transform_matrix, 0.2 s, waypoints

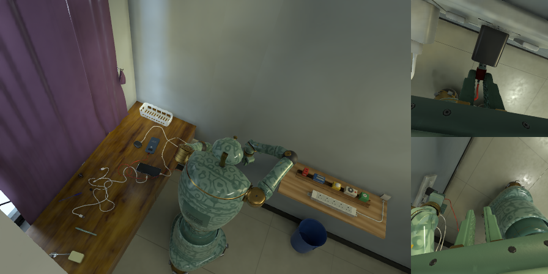R 445 -57 352, 1 -1 -100, -58 -81 0, 16. L 539 128 33, 9 3 -100, 25 -97 0, 14. Base. Camera -772 -238 2120, 56 24 -80, 53 -84 12
right matrix: 0.813 -0.583 0.006 0.445 -0.583 -0.813 -0.010 -0.057 0.010 0.005 -1.000 0.352; gripper: 0.016
left matrix: 0.964 0.251 0.092 0.539 0.250 -0.968 0.028 0.128 0.096 -0.004 -0.995 0.033; gripper: 0.014
base: 0.000 0.000 0.000

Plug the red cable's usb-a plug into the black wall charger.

right matrix: 0.813 -0.582 0.007 0.445 -0.582 -0.813 -0.010 -0.057 0.012 0.004 -1.000 0.352
left matrix: 0.978 0.200 0.056 0.542 0.199 -0.980 0.023 0.129 0.060 -0.011 -0.998 0.035; gripper: 0.005
